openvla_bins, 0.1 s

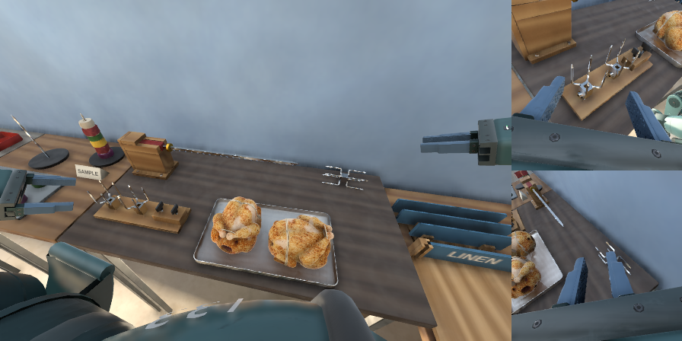R 387 -59 438, -69 -3 72, 63 -51 58, 26. L -455 56 475, 74 8 67, 51 59 -62, 80. Base. Camera 475, 0 -75 -67

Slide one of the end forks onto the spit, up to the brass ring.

128 128 128 128 128 128 60 125 130 132 127 127 127 185 128 128 128
